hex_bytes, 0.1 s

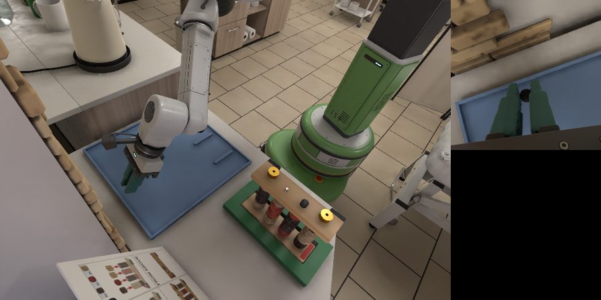R -183 569 333, -42 86 -28, -56 0 83, 15. Base. Camera 1366, 8 77 64, 99 -11 0

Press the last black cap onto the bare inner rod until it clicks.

7B2764723800800800EE6800800800
